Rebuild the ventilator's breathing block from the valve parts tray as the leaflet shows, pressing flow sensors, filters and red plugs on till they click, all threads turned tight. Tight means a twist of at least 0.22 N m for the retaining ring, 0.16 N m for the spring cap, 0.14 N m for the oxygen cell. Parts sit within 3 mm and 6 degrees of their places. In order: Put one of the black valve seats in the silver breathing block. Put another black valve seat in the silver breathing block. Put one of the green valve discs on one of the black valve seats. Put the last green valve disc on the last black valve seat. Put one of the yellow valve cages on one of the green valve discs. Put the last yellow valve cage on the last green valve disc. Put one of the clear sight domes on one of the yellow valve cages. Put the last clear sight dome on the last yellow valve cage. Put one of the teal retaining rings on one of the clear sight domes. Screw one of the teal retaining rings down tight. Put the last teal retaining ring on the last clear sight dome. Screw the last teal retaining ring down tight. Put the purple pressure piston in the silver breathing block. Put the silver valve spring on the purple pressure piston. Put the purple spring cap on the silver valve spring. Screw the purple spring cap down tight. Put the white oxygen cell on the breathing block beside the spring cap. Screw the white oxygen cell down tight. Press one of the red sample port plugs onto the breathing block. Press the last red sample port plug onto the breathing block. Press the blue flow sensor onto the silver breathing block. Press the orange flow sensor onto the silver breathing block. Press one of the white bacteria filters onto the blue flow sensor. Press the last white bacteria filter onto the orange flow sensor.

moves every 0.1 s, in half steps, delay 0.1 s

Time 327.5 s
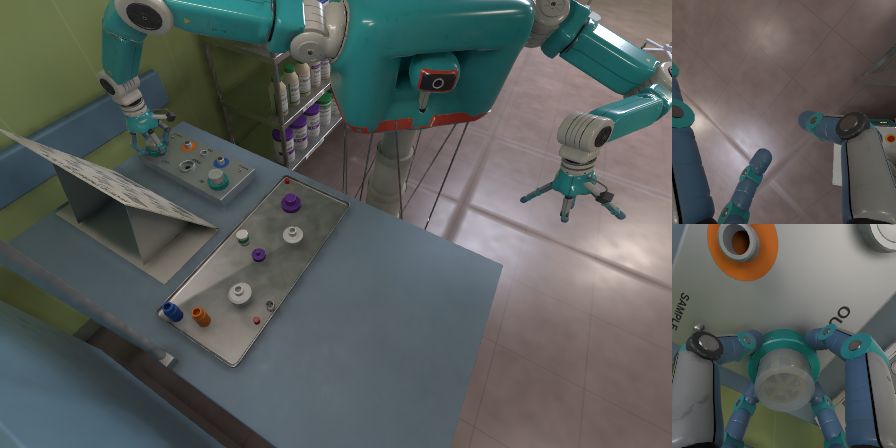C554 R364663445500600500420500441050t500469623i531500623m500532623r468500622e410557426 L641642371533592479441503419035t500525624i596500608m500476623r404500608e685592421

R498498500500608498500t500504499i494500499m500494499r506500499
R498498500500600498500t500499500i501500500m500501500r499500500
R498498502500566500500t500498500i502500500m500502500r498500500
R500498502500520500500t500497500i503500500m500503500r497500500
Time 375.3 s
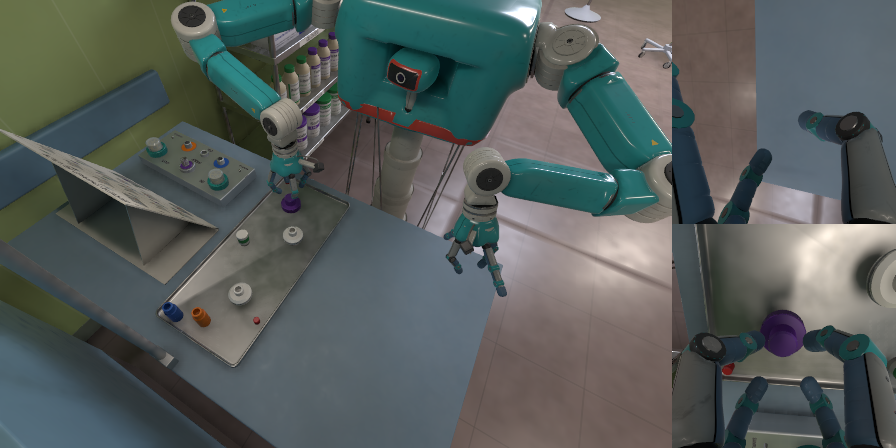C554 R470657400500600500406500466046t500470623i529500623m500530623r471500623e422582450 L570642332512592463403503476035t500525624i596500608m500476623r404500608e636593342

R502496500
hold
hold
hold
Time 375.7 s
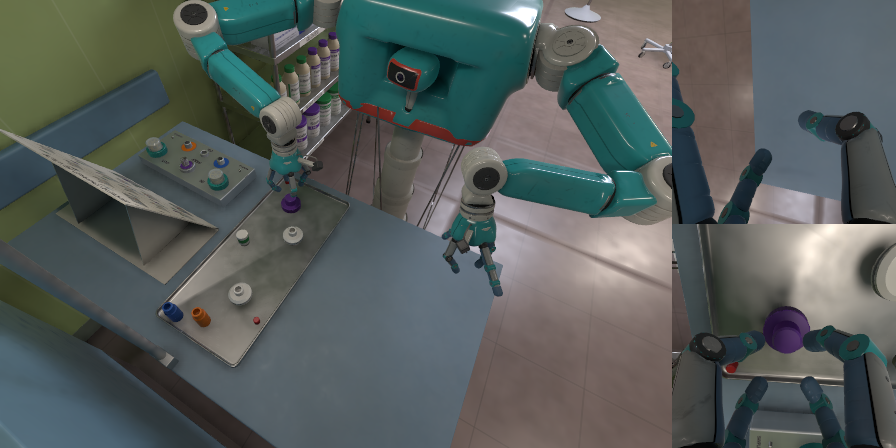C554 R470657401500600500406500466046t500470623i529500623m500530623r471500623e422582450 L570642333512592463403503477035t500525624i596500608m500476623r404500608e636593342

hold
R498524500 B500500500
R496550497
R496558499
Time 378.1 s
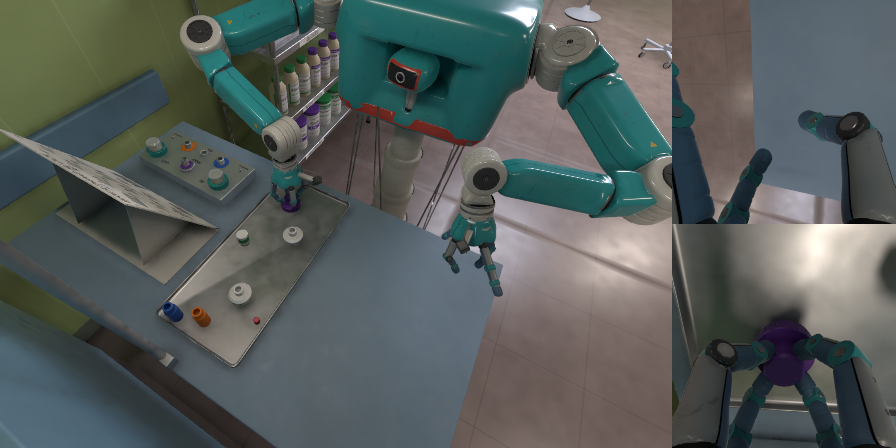C554 R469666400500600500406500466025t500481622i519500622m500520623r480500622e423588450 L570642333512592463403503477035t500525624i596500608m500476623r404500608e636593342

R491418504500490500500
R480416510500478500500e486438520
R459430518500468500500e482442537
R442452523500464500500
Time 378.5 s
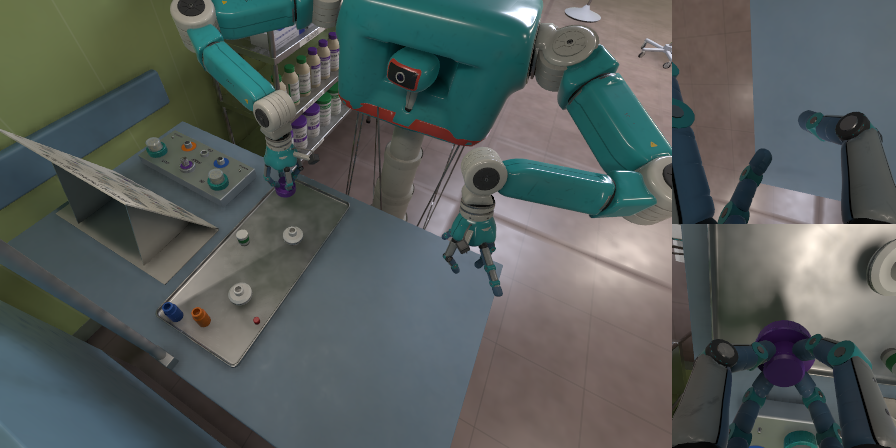C554 R464650402500600500412500453025t500482622i519500622m500520622r481500622e420576455 L570642333512592463403503477035t500525624i596500608m500476623r404500608e636593342

R431470527500462500500
R425480529500462500500
R423486529500462500500
R423490529500462502500
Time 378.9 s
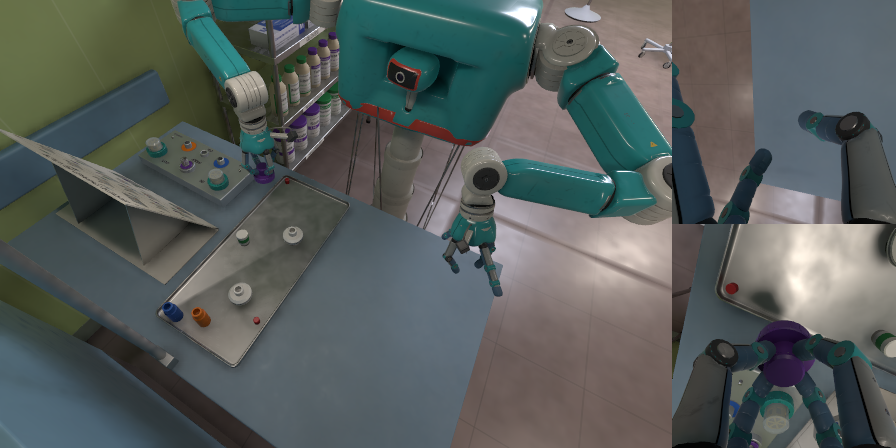C554 R448645408500600500429500430025t500482622i519500622m500520622r481500622e416570469 L570642333512592463403503477035t500525624i596500608m500476623r404500608e636593342

R423492529500460502500
R423492529500460500500
R425490529500462500500
R422490531500462502500
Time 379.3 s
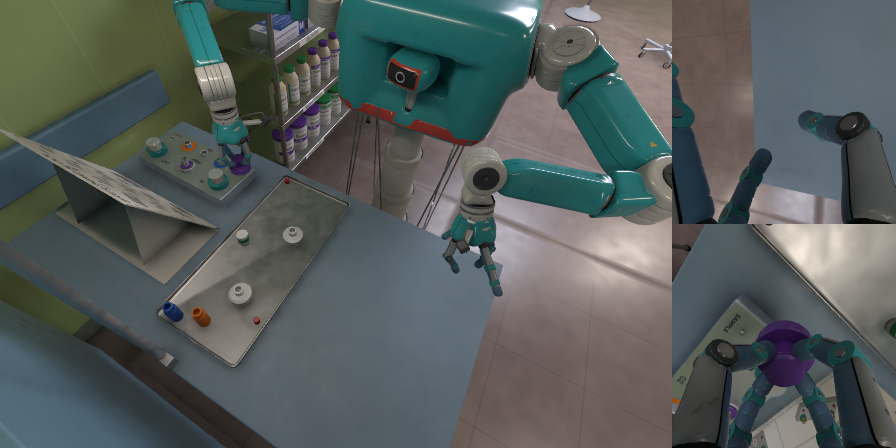C554 R432644414500600500452500412025t500482622i519500622m500520622r481500622e416567481 L570642333512592463403503477035t500525624i596500608m500476623r404500608e636593342

R423490529500460502500
R423490529500460500500
R423490529500462500500e504484529
R425492529500462500500
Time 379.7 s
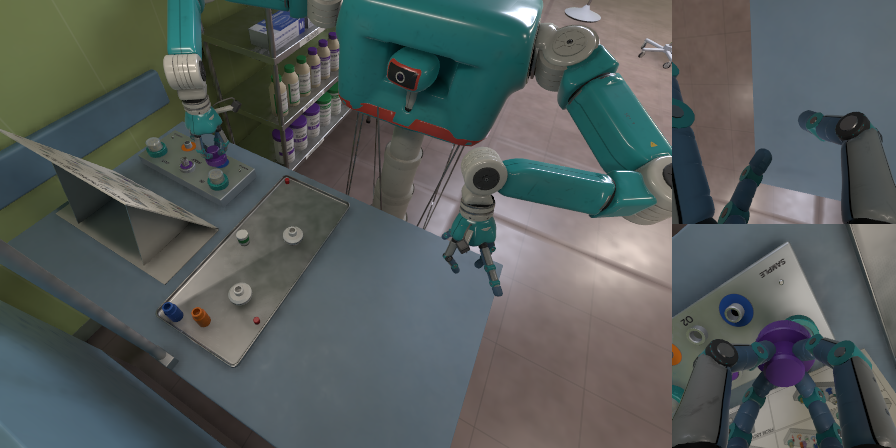C554 R415643421500600500479500402025t500482622i519500622m500520622r481500622e416564488 L570642333512592463403503477035t500525624i596500608m500476623r404500608e636593342

R423492529500460502500
R423494529500460502500
R423500529500460502500
R429510528500462500500
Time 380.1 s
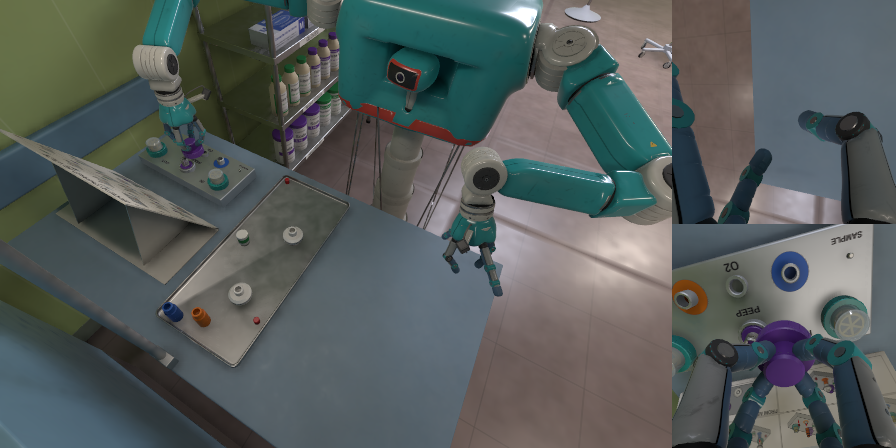C554 R398642427500600500508500400025t500482622i519500622m500520622r481500622e417563492 L570642333512592463403503477035t500525624i596500608m500476623r404500608e636593342

R451526521500474500500
R473536511500486502500
R489526506
R498508502500498500500t500520489i472500483r529500481
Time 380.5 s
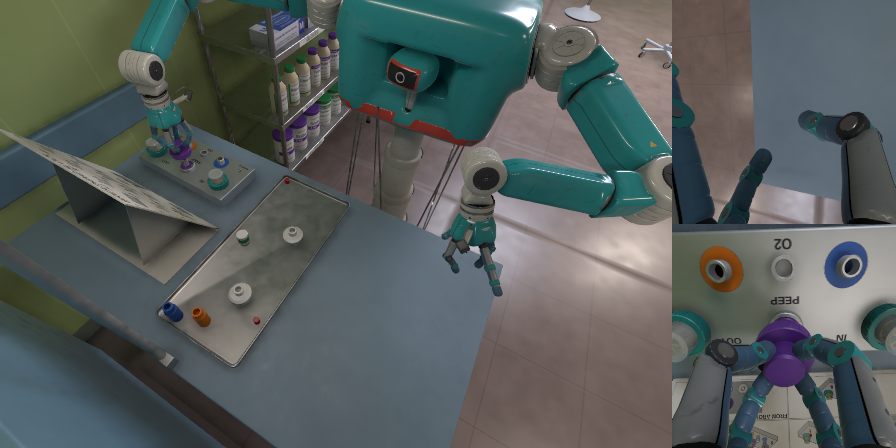C554 R390648430500600500521500402025t500482622i519500622m500520622r481500622e416566491 L570642333512592463403503477035t500525624i596500608m500476623r404500608e636593342

hold
hold
R502498500
R502502500
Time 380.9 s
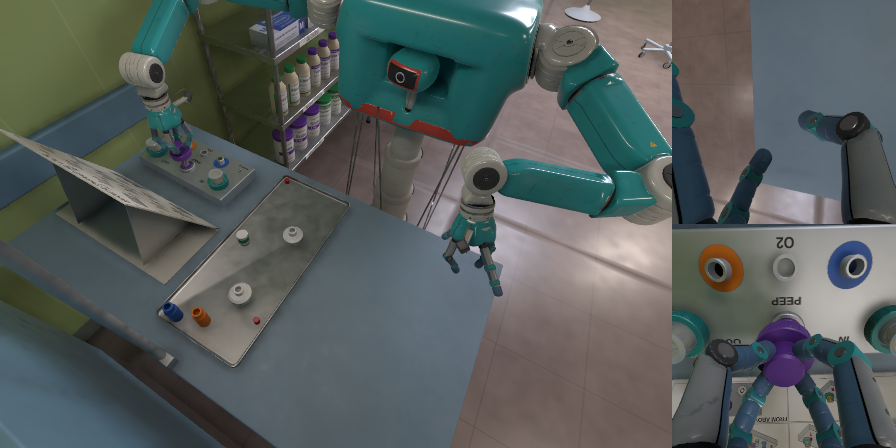C554 R390649430500600501521501402025t500482622i519500622m500520622r481500622e416567491 L570642333512592463403503477035t500525624i596500608m500476623r404500608e636593342

R504506499
R504508499
R502508498
R502508498
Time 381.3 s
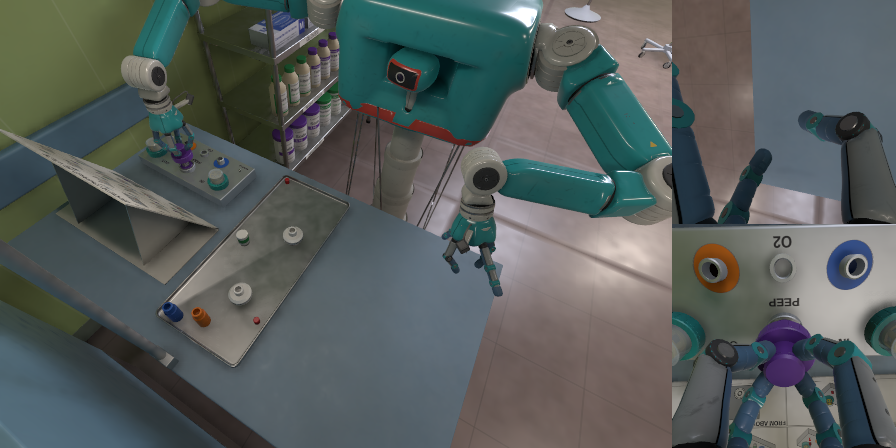C554 R391651429500600501521501402025t500482622i519500622m500520622r481500622e416568490 L570642333512592463403503477035t500525624i596500608m500476623r404500608e636593342

R502508500
R500508500
R500506500
R502506502
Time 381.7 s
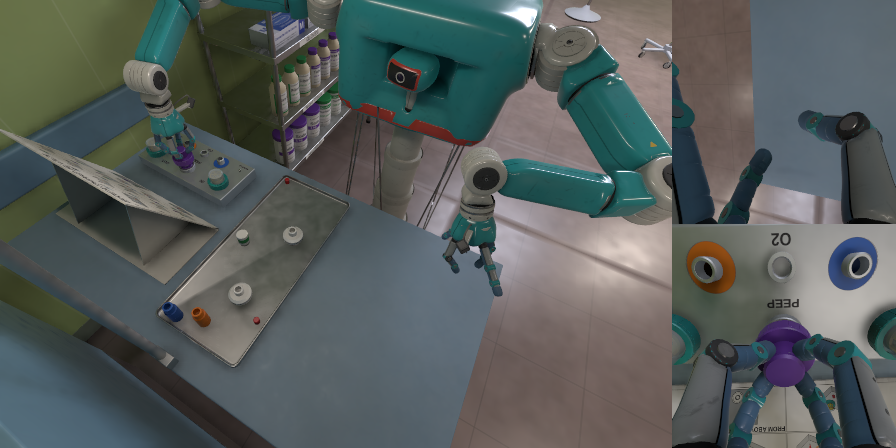C554 R391653429500600501521501402025t500482622i519500622m500520622r481500622e416569490 L570642333512592463403503477035t500525624i596500608m500476623r404500608e636593342

R502508502
R502508502
R500508502
R500508500
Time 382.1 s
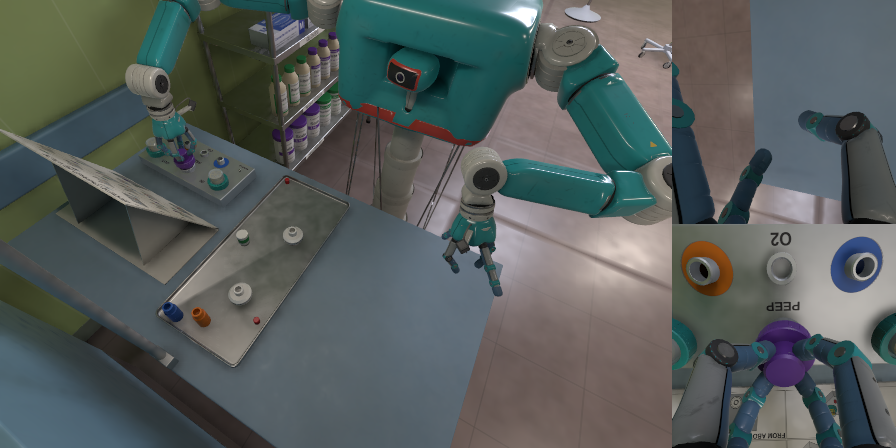C554 R391655429500600501521501402025t500482622i519500622m500520622r481500622e416570489 L570642333512592463403503477035t500525624i596500608m500476623r404500608e636593342

R500508500
R502508500
R502506500
R502504502
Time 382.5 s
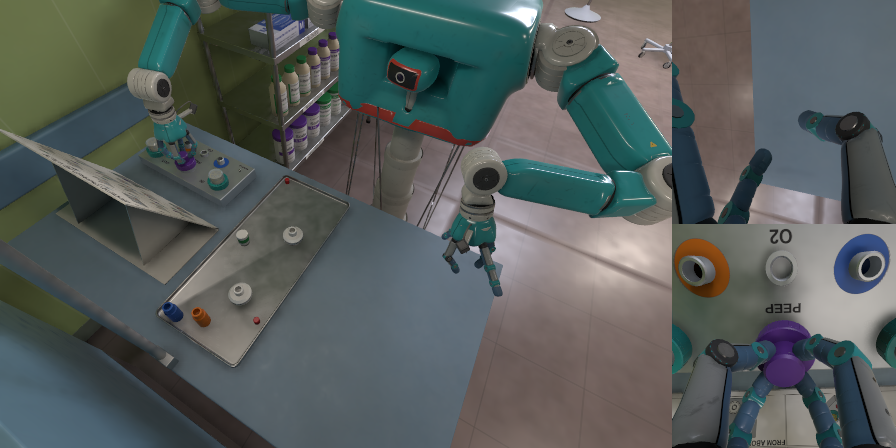C554 R391657429500600501521501402025t500482622i519500622m500520622r481500622e416571489 L570642333512592463403503477035t500525624i596500608m500476623r404500608e636593342

R500502502
R500502502
hold
R502502500
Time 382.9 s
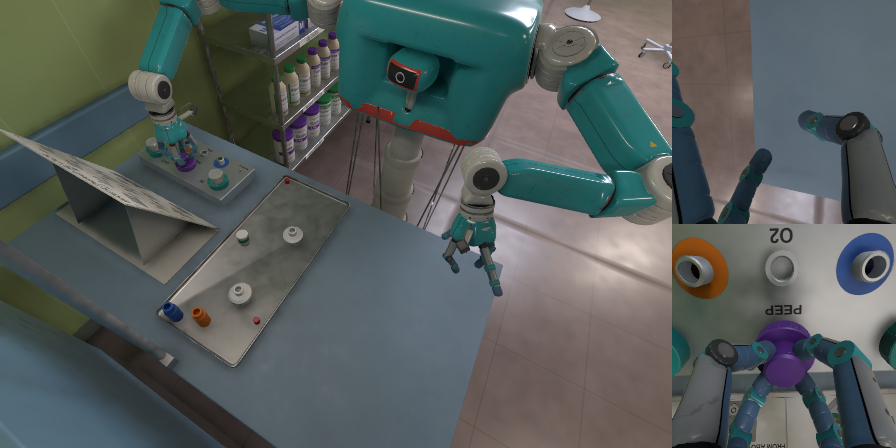C554 R391658429500600501521501402025t500482622i519500622m500520622r481500622e416571488 L570642333512592463403503477035t500525624i596500608m500476623r404500608e636593342

hold
R500498502
hold
R502498500
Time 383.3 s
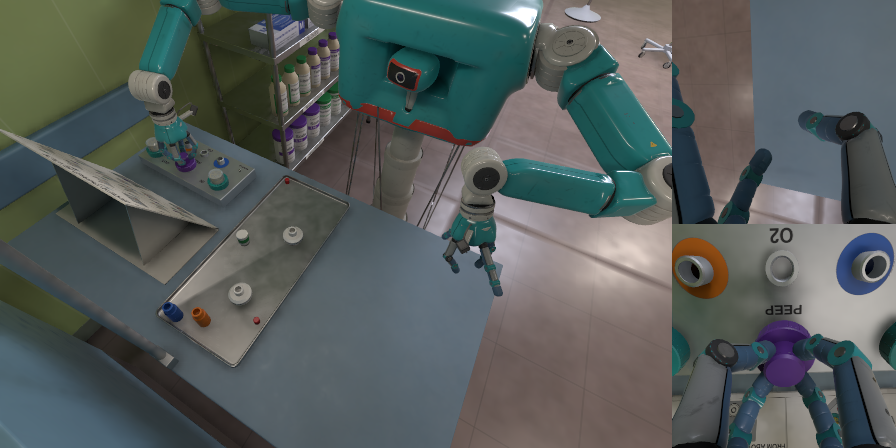C554 R391658429500600501521501402025t500482622i519500622m500520622r481500622e416571488 L570642333512592463403503477035t500525624i596500608m500476623r404500608e636593342

hold
hold
hold
R502498500500546500500
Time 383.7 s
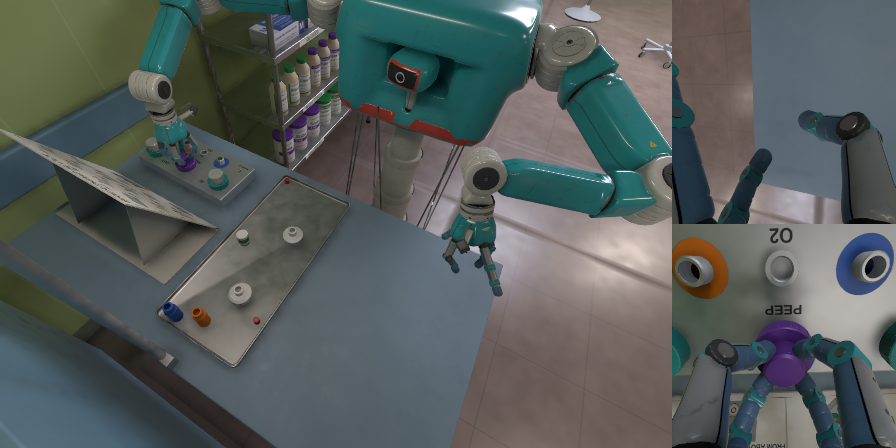C554 R391658429500600501521501402025t500482622i519500622m500520622r481500622e416571488 L570642333512592463403503477035t500525624i596500608m500476623r404500608e636593342

R502498500500592500500
R502498500500610498500
R502498500498610498500
R502498500500610500500
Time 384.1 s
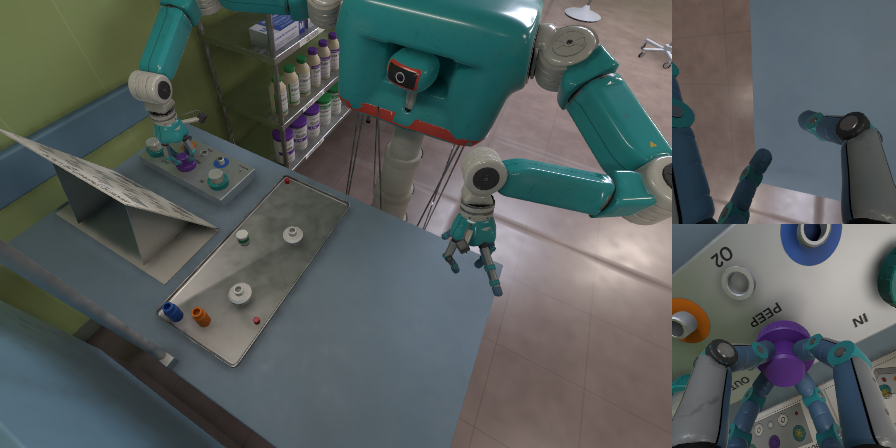C554 R391658429500600500450500414025t500482622i519500622m500520622r481500622e416572489 L570642333512592463403503477035t500525624i596500608m500476623r404500608e636593342

R502498500500612500500e500496498
R502498500500612500500
R502498500500612498500
R502498500500612498500e500498498
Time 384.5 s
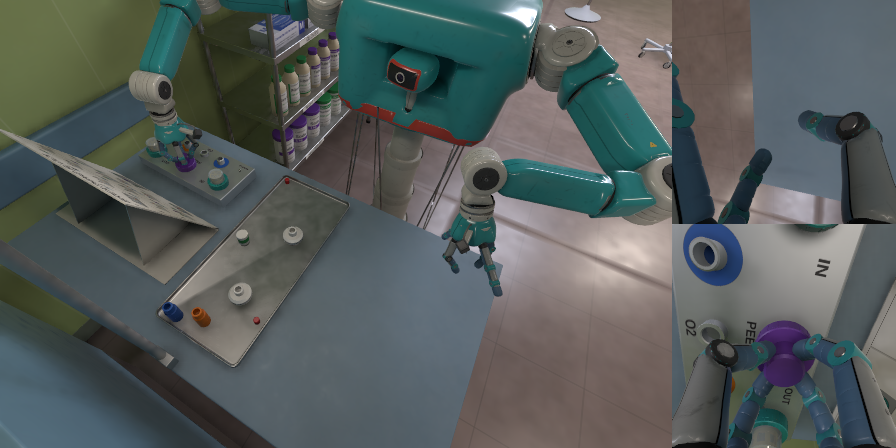C554 R391658429500600501402500479025t500482622i519500622m500520622r481500622e416571488 L570642333512592463403503477035t500525624i596500608m500476623r404500608e636593342

R502498500500612500500
R502498500500612500500
R502498500500610500500e501492496
R502498500500610500500
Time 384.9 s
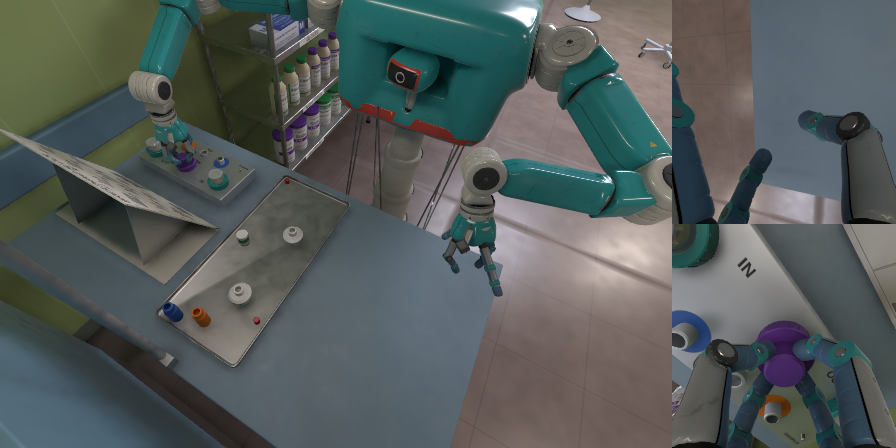C554 R391658429500600501418499558025t500482622i519500622m500520622r481500622e416570487 L570642333512592463403503477035t500525624i596500608m500476623r404500608e636593342

R502498500500610500500t500515492i478500488m500477487r523500487
R502498500498612500500t500505498i492500497m500491497r509500497
R502498500498604500500t500499500i501500500m500501500r499500500
R502498500500566498500t500498500i502500500m500502500r498500500
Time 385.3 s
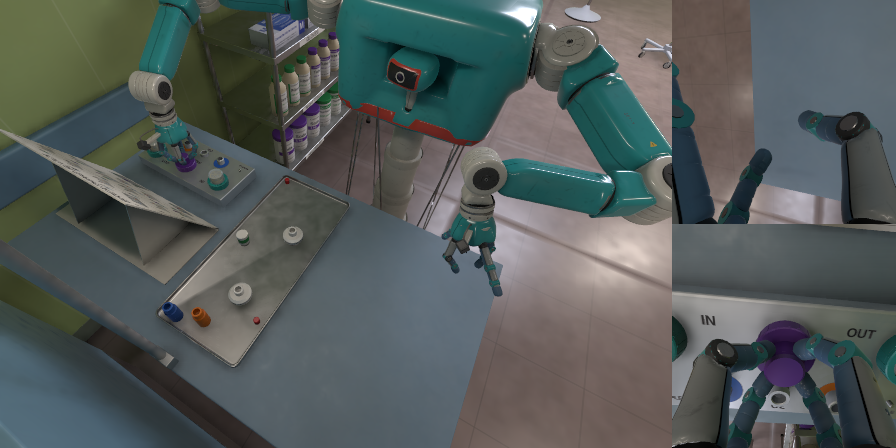C554 R391658429500600500485500599027t500481623i520500623m500521623r480500623e416570488 L570642333512592463403503477035t500525624i596500608m500476623r404500608e636593342

R502498500500522498500t500500499i499500500m500499500r500500499
R502498500500462500500t500499500i500500499m500500499r499500500
R502498502500416502500t500495500i504500500m500504500r495500500
R502498502500396502500t500493501i506500500m500506500r494500501
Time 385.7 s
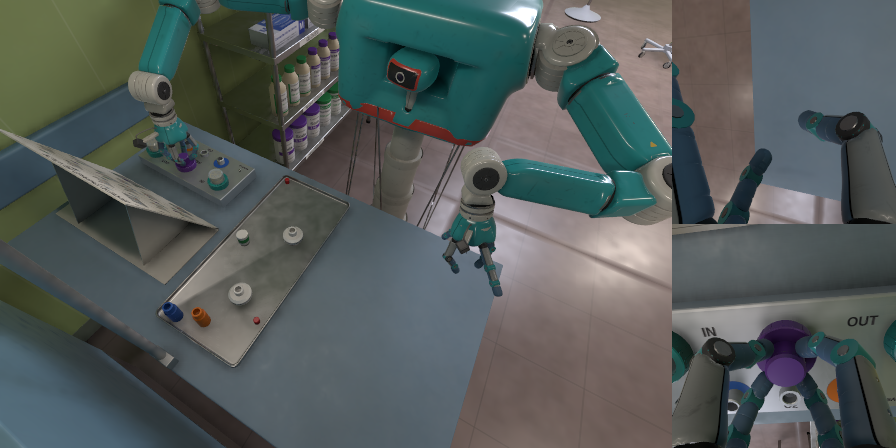C554 R391659429500600501466499594031t500478623i523500623m500523623r478500622e416571488 L570642333512592463403503477035t500525624i596500608m500476623r404500608e636593342

R500498502500392502500i506500500m500506500e500496498
R500496502500390500500i503500500m500503500
R500496502500392500500
R500498502500394500500m500499500
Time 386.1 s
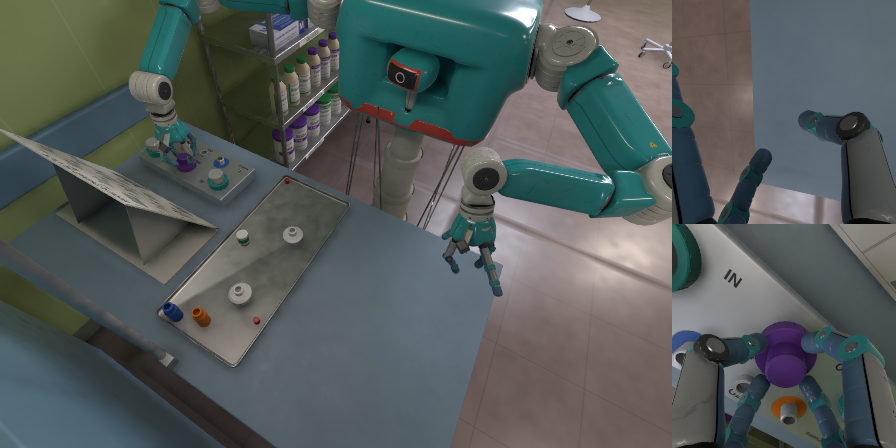C554 R391659429500600501409500541042t500473623i528500623m500528623r473500623e416571488 L570642333512592463403503477035t500525624i596500608m500476623r404500608e636593342

R500498502498392500500
R500498502498392500500
R500496500500392502500
R502496500500392502500e500496498
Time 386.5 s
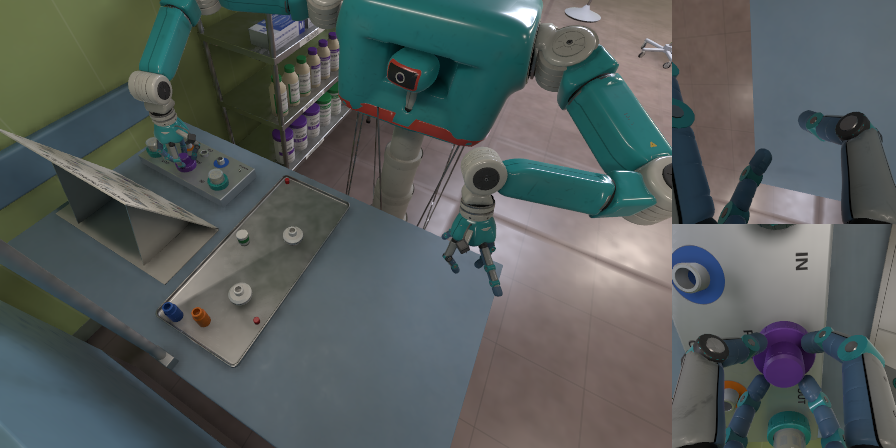C554 R391658429500600500407500462041t500473623i528500623m500527623r473500623e416572488 L570642333512592463403503477035t500525624i596500608m500476623r404500608e636593342

R502498500500392500500
R500498502500392500500
R502498502500392502500
R502496502500390502500
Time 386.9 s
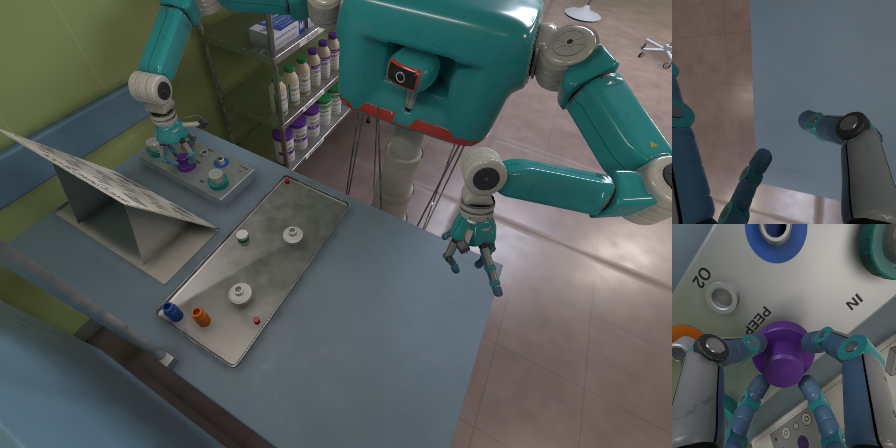C554 R391659429500600500463500407041t500473623i528500623m500527623r473500623e416572488 L570642333512592463403503477035t500525624i596500608m500476623r404500608e636593342

R500496502500392500500
R500498500500392500500e501498496
R502498500500390500500
R502496500500390502500
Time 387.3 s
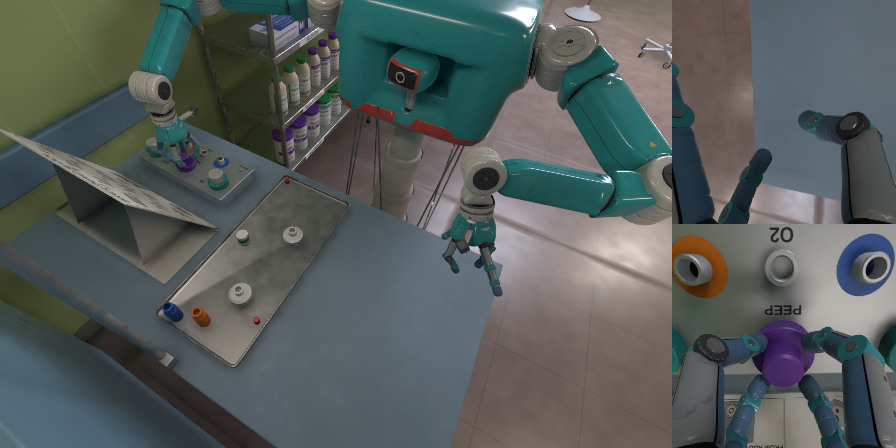C554 R391658429500600501542501409041t500473623i528500623m500527623r473500623e416572488 L570642333512592463403503477035t500525624i596500608m500476623r404500608e636593342

R500498502500392502500
R500498502500392500500
R500498502500392500500
R502498500498392500500e500498498
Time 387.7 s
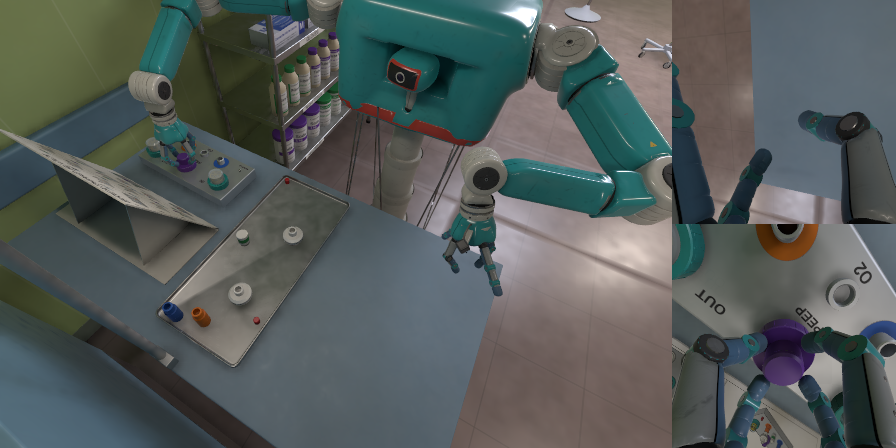C554 R391659429500600501595500468041t500473623i528500623m500527623r473500623e416573489 L570642333512592463403503477035t500525624i596500608m500476623r404500608e636593342

R502496500498392502500
R500496500500392502500
R502498502500392500500t500505500i497500500m500496500r504500500
R500498502500390500500i496500500r505500500
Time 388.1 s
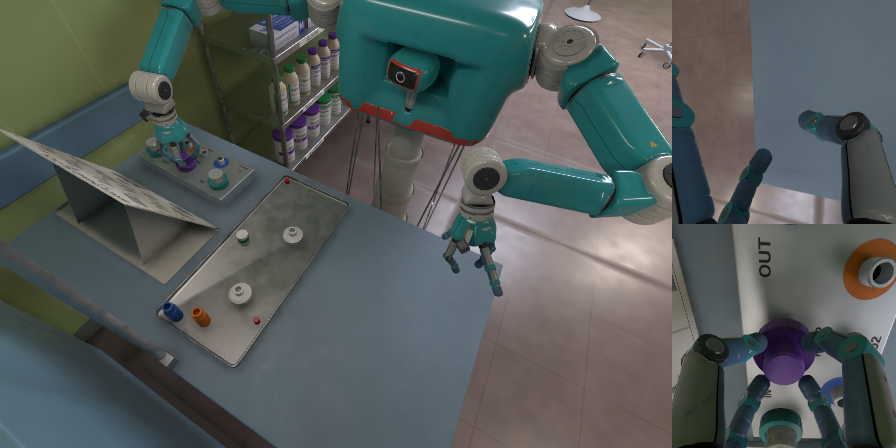C554 R391658429500600501589500546040t500474623i527500623m500527623r474500623e416573489 L570642333512592463403503477035t500525624i596500608m500476623r404500608e636593342

R500498502500398502500t500505500i496500500m500496500r505500500
R502498500500436502500t500505500i496500500m500496500r505500500
Rt500505500i496500500m500496500r505500500
Ri496500500m500496500r505500500
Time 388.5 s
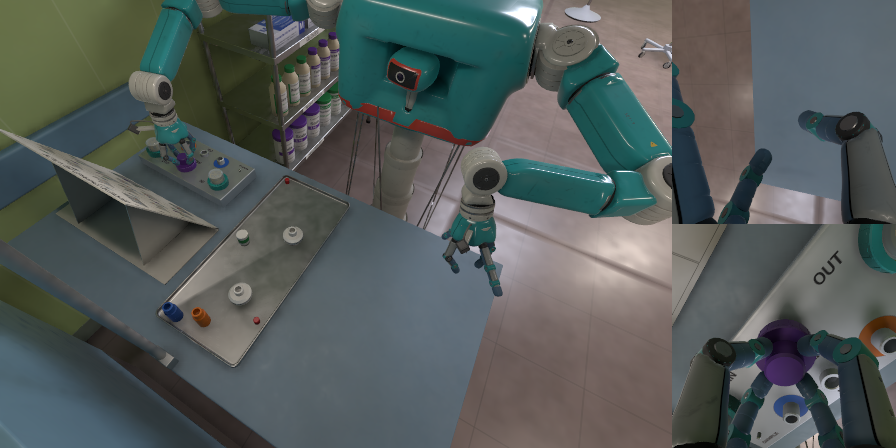C554 R391658429499600501557500582030t500479624i523500623m500522623r479500623e416574489 L570642333512592463403503477035t500525624i596500608m500476623r404500608e636593342

Rt500502499i499500500m500499500r501500499
R502498502500508500500t500510496i488500495m500488495r513500494
R500498502500544498500t500518490i476500487m500476487r524500486e501494496 Le500502500
R500498502500584498500t500523486i469500481m500469480r531500480
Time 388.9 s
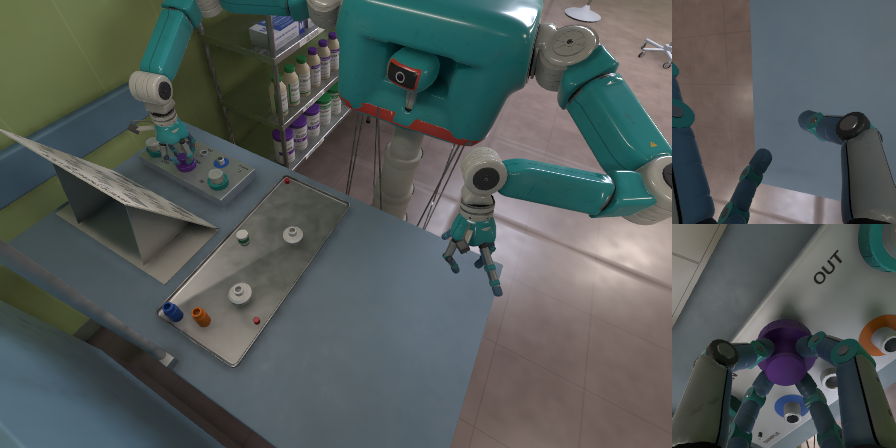C554 R391659429500600501567500574026t500481623i521500623m500521623r481500623e416573489 L570642333512592463403503477035t500525624i596500608m500476623r404500608e636593342

R500496502500604500500m500470481r529500481
R499496504500608500500
R501496504500610500500t500521488
R501496504500610500500
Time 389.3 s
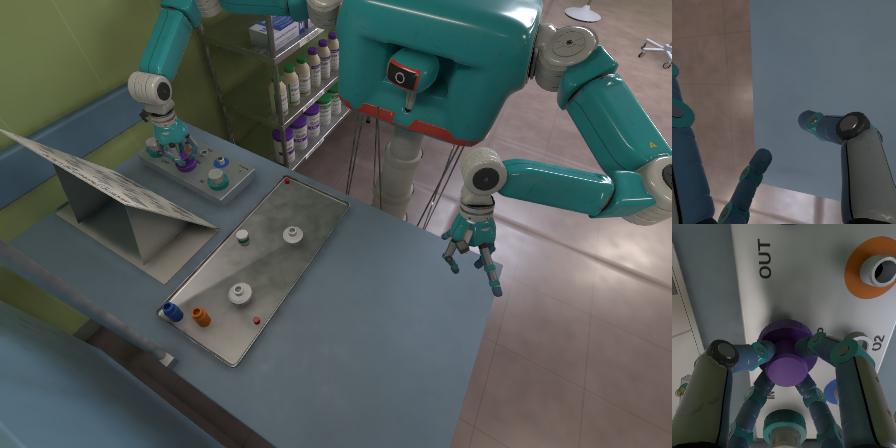C554 R390659429500600500600500504025t500482623i521500622m500520622r482500622e416573489 L570642333512592463403503477035t500525624i596500608m500476623r404500608e636593342

R501496504500608498500e500492498 Le500500500
R503496505500606498500
R503496505500608500500
R503496505500608500500
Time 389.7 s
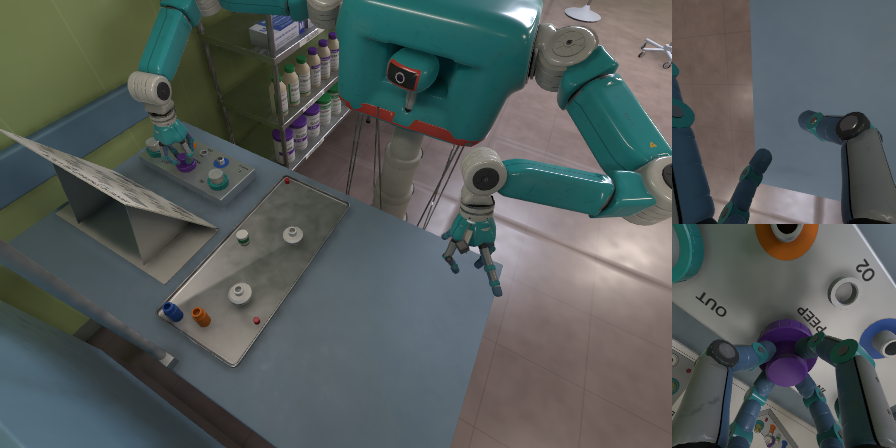C554 R390659429500600500572500431025t500482623i521500622m500520622r482500622e416572489 L570642333512592463403503477035t500525624i596500608m500476623r404500608e636593342

R503496505500608498500
R504496503500606498500
R504496503500608498500e501492496
R505496503500608498500
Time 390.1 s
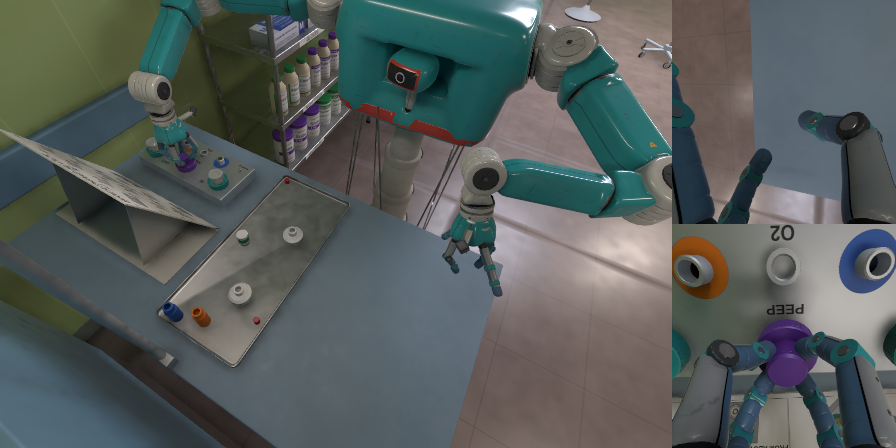C554 R390659429500600500501500400025t500482622i521500622m500520622r482500622e416572488 L570642333512592463403503477035t500525624i596500608m500476623r404500608e636593342

R504496501500610500500
R504496501500608500500
R504496501500606500500
R504496501500608498500
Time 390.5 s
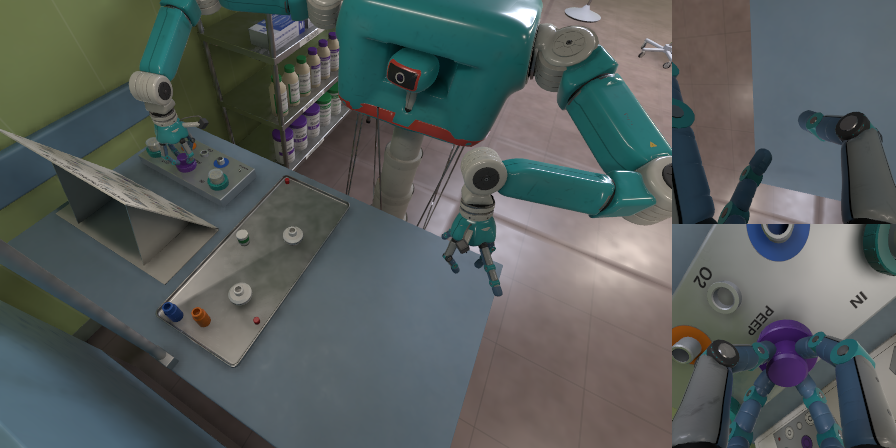C554 R391659430499600501428500430025t500482622i521500622m500520622r482500622e416571488 L570642333512592463403503477035t500525624i596500608m500476623r404500608e636593342

R504496501498608498500
R502496498498610500500
R502496498500608500500e501492496
R502496498500608500500i470501481m501470481r527501482
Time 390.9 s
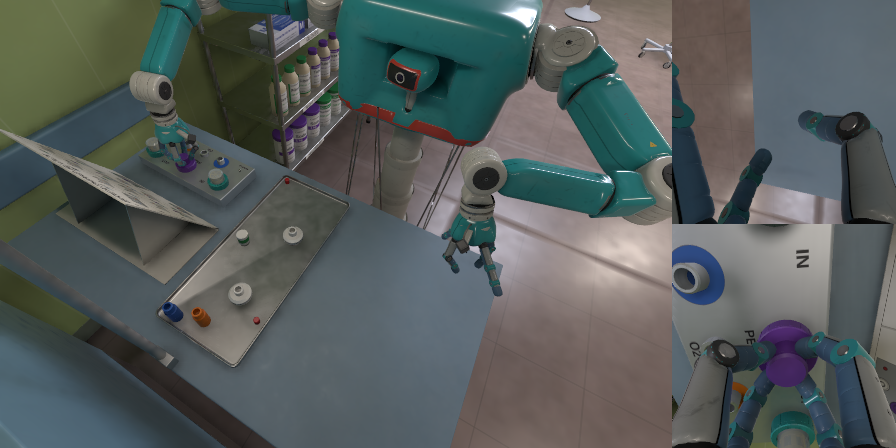C554 R391659430500600500400500504025t500482622i521500622m500520622r483500622e416571488 L570642333512592463403503477035t500525624i596500608m500476623r404500608e636593342

R500496498500608498500t500520488i470501481m501470481r527501483
R500496500500608498500i470501481m501470481r527501483
R500496500500608500500i470501481m501470481r527501483
R500496500500608500500t500516492i476501487m501476487r522501488
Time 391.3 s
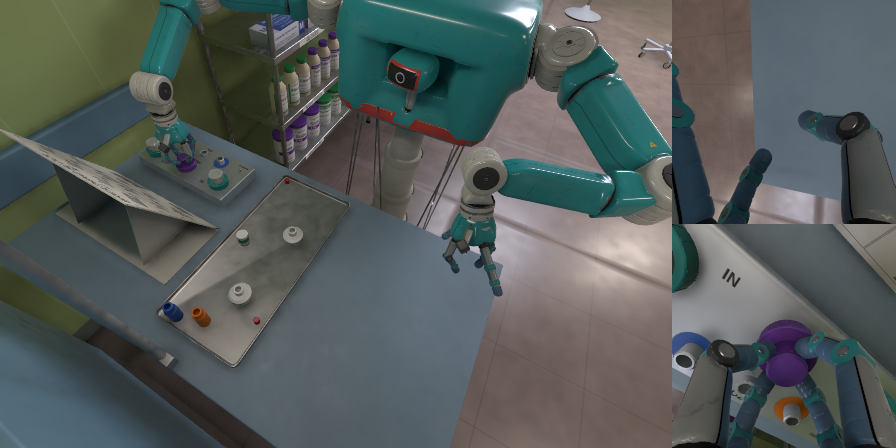C554 R391659429500600500433500574025t500482622i521500622m500520622r482500622e416571488 L570642333512592463403503477035t500525624i596500608m500476623r404500608e636593342

R500496500500608500500t500506498i491500497m500491497r508500497e500494498
R500496502500600500500t500499500i501500500m500501500r499500500
R500496502500566500500t500498500i502500500m500502500r498500500
R500496502500520500500t500501499i499500499m500499499r501500499
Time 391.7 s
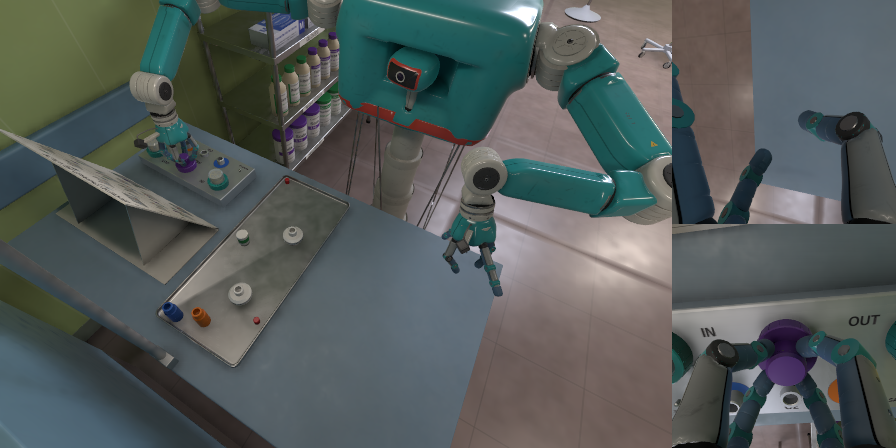C554 R391659429500600500494500600029t500479623i523500623m500522623r480500623e416570487 L570642333512592463403503477035t500525624i596500608m500476623r404500608e636593342

R500496502500462500500t500501499i500500499m500500499r500500499
R500496502500416500500t500495500i505500500m500505500r494500500
R500498502500396500500t500493499i506500500m500507500r492500500
R502498502500392502500t500493500i504500501e500496498
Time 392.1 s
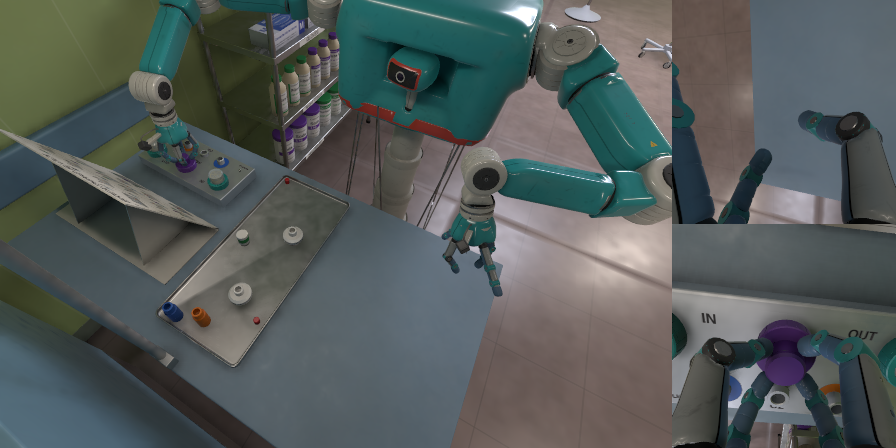C554 R391659429500600501448499585037t500476623i527500623m500526623r476500623e416571488 L570642333512592463403503477035t500525624i596500608m500476623r404500608e636593342

R502498502500392502500t500497500i501500500m500502500r496500500
R500496502500392500500r499500500
R500498502500392500500i499500500
R500498500500392500500
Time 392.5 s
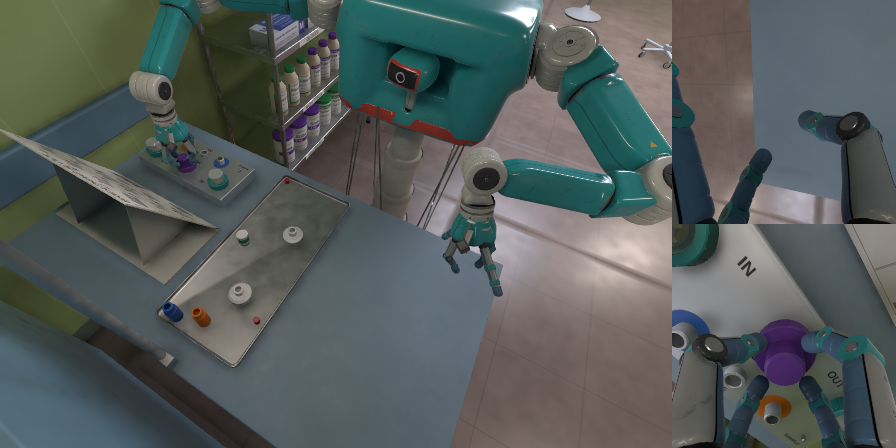C554 R391659429500600501402500521042t500473623i528500623m500528623r472500623e416571488 L570642333512592463403503477035t500525624i596500608m500476623r404500608e636593342

R502498502500392500500
R502496500498390500500
R502498502498392500500e500496498
R500498502500392502500
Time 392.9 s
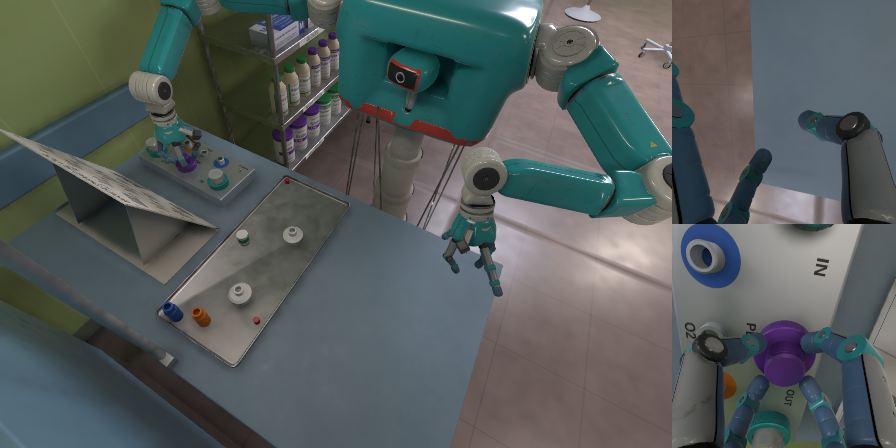C554 R391659429500600500417501444042t500473623i527500623m500528623r472500623e416571488 L570642333512592463403503477035t500525624i596500608m500476623r404500608e636593342

R500496500500392502500
R502498500500392500500
R500498502500392500500
R500498502500392502500
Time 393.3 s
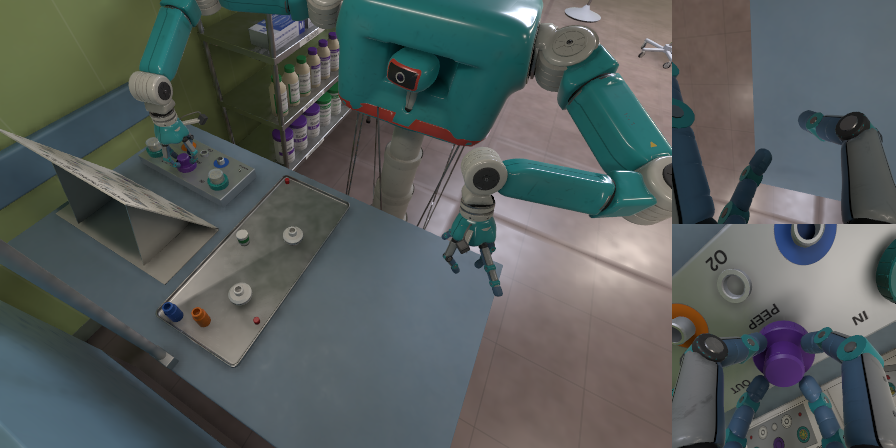C554 R391659429500600501484501401042t500473623i527500623m500528623r472500623e416572488 L570642333512592463403503477035t500525624i596500608m500476623r404500608e636593342

R502496500500392502500
R502496500500392500500e501496496
R500498502500392500500
R500498500498392502500
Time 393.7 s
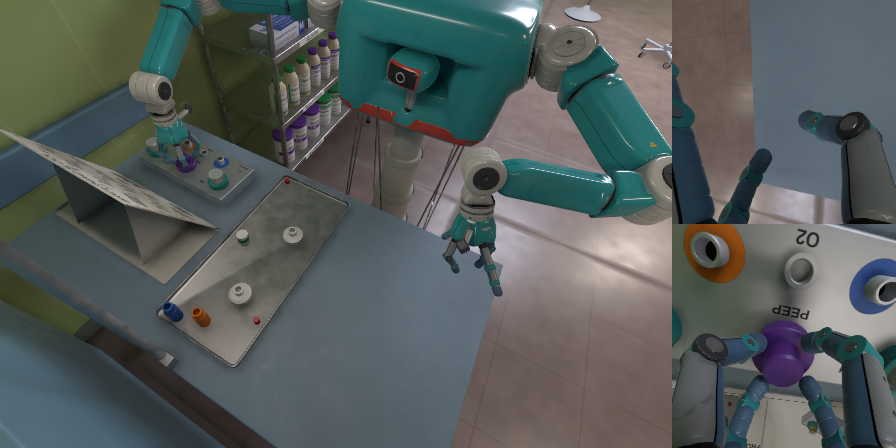C554 R391659429500600501560500420042t500473623i527500623m500528623r472500623e416572488 L570642333512592463403503477035t500525624i596500608m500476623r404500608e636593342

R502498502500392502500
R502496502500392502500
R502496500500392500500
R500498502500392500500
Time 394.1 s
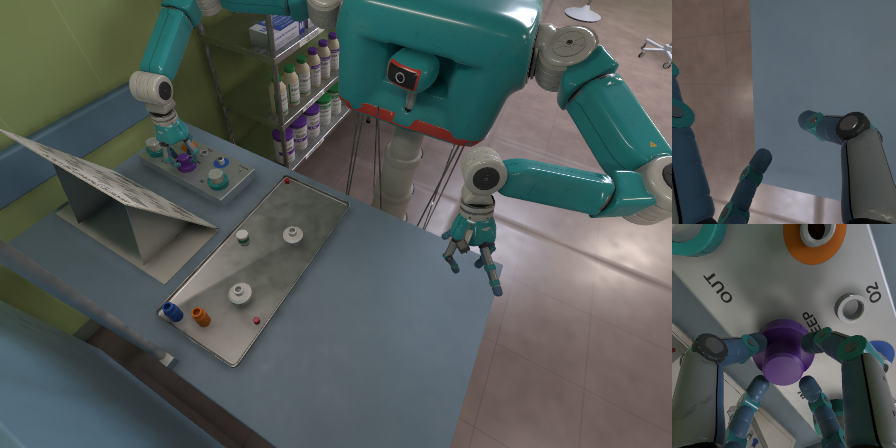C554 R391659429500600500599500488042t500473623i527500623m500528623r472500623e416573489 L570642333512592463403503477035t500525624i596500608m500476623r404500608e636593342

R500498502500392500500e501498496
R500498502500392502500t500504500i496500500m500497500r503500500
R502496500498390502500m500496500r504500500
R502498500500400500500t500504500i495500500
